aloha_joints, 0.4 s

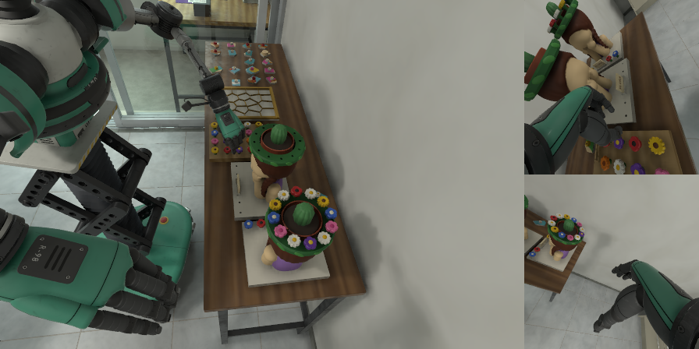R joints 2 71 47 114 79 -102 10, 367 -461 454, 0 0 -100, 100 0 0, 96, tips 15 -12 123, 21 106 124, 4 106 125, -13 107 122, -28 104 102. L joints 48 61 -72 118 51 -43 3, 425 135 103, 13 9 -99, -57 82 0, 19, tips 16 -23 124, 16 -69 125, 6 -43 73, -10 -40 65, -22 -39 59. Torso joints 316. Base. Camera 510 -557 814, 4 63 -77, 99 6 10
[0.845, 1.065, -1.259, 2.054, 0.882, -0.758, 0.048, 0.19, 0.016, -0.023, 0.124, 0.016, -0.069, 0.125, 0.006, -0.043, 0.073, -0.010, -0.040, 0.065, -0.022, -0.039, 0.059, 0.040, 1.242, 0.818, 1.991, 1.385, -1.789, 0.177, 1.00, 0.015, -0.012, 0.123, 0.021, 0.106, 0.124, 0.004, 0.106, 0.125, -0.013, 0.107, 0.122, -0.028, 0.104, 0.102, 0.316, 0.000, 0.000, 0.000]

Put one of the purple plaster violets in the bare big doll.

[0.823, 1.099, -1.233, 1.878, 1.111, -0.667, -0.004, 0.23, 0.015, -0.021, 0.124, 0.015, -0.072, 0.125, 0.006, -0.043, 0.075, -0.010, -0.040, 0.066, -0.021, -0.039, 0.059, 0.040, 1.242, 0.819, 1.991, 1.385, -1.789, 0.177, 1.00, 0.015, -0.012, 0.123, 0.021, 0.106, 0.124, 0.004, 0.106, 0.125, -0.013, 0.107, 0.122, -0.028, 0.104, 0.102, 0.316, 0.000, 0.000, 0.000]
